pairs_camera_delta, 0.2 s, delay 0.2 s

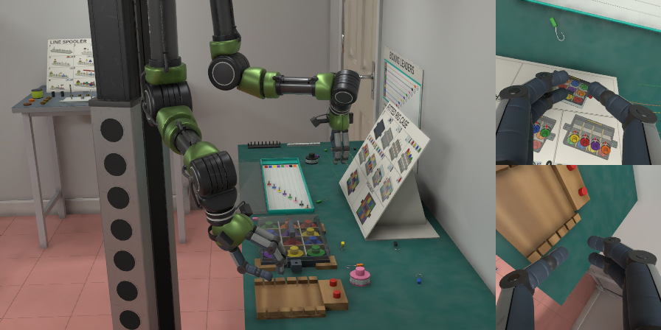R 50 209 1308, 72 69 11, 62 -56 -55, 23, tips 0 -21 145, 12 19 147, -12 19 146. L 267 -24 1937, 2 95 32, -13 -31 94, 23, tips 0 21 145, 12 -20 147, -12 -20 146. Base. Camera 721, -3 -95 -32

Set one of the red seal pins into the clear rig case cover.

R: position x=+29 y=+2 z=+20 rotation rx=-13.9 ry=-32.3 rz=-5.8 grip=+1 thumb thumb_x=+0 thumb_y=+0 thumb_z=+0 index index_x=+0 index_y=+0 index_z=-1 middle middle_x=+0 middle_y=+1 middle_z=+0 | L: position x=+0 y=+0 z=+0 thumb thumb_x=+0 thumb_y=-1 thumb_z=+0 index index_x=+0 index_y=+0 index_z=+0 middle middle_x=+0 middle_y=+0 middle_z=+0 | base forward=+0 left=+0 turn_left=+0.0
